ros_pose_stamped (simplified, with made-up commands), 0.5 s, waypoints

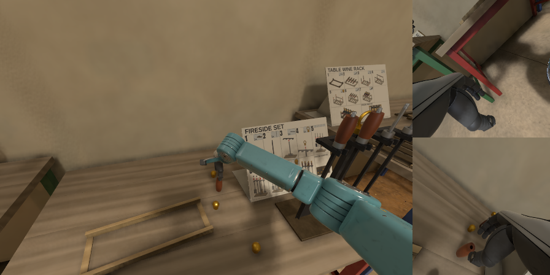R 731 -211 721, 0 -1 -100, 98 -19 0, 43, tips 15 18 124, 21 76 125, 4 76 125. L 95 420 483, 0 0 -100, -100 0 0, 49, tips 15 -15 124, 21 -79 126, 4 -79 125. Base. Head -15 31. Camera 242 -24 1198, 83 -23 -51, -26 -96 0
right_pose: {position: {x: 0.7308, y: -0.2110, z: 0.7212}, orientation: {x: 0.770, y: 0.638, z: -0.001, w: 0.003}}
right_gripper: {position: 0.0434}
right_thumb: {thumb_x: 0.0148, thumb_y: 0.0178, thumb_z: 0.1243}
right_index: {index_x: 0.0208, index_y: 0.0763, index_z: 0.1254}
right_middle: {middle_x: 0.0041, middle_y: 0.0762, middle_z: 0.1252}
left_pose: {position: {x: 0.0947, y: 0.4195, z: 0.4828}, orientation: {x: 0.708, y: -0.706, z: 0.001, w: 0.001}}
left_gripper: {position: 0.0495}
left_thumb: {thumb_x: 0.0152, thumb_y: -0.0147, thumb_z: 0.1242}
left_index: {index_x: 0.0210, index_y: -0.0791, index_z: 0.1256}
left_middle: {middle_x: 0.0042, middle_y: -0.0792, middle_z: 0.1254}
base: {forward: 0.0000, left: 0.0000, turn_left: 0.000}
head: {pan: -0.267, tilt: 0.537}

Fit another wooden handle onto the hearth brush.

right_pose: {position: {x: 0.7317, y: -0.2106, z: 0.6640}, orientation: {x: 0.773, y: 0.635, z: 0.002, w: 0.000}}
right_gripper: {position: 0.0437}
right_thumb: {thumb_x: 0.0149, thumb_y: 0.0176, thumb_z: 0.1243}
right_index: {index_x: 0.0207, index_y: 0.0764, index_z: 0.1254}
right_middle: {middle_x: 0.0041, middle_y: 0.0763, middle_z: 0.1252}
left_pose: {position: {x: 0.0948, y: 0.4195, z: 0.4827}, orientation: {x: 0.708, y: -0.706, z: 0.001, w: 0.001}}
left_thumb: {thumb_x: 0.0153, thumb_y: -0.0142, thumb_z: 0.1242}
left_index: {index_x: 0.0210, index_y: -0.0792, index_z: 0.1255}
left_middle: {middle_x: 0.0042, middle_y: -0.0793, middle_z: 0.1253}
base: {forward: 0.0000, left: -0.0001, turn_left: 0.000}
head: {pan: -0.266, tilt: 0.538}
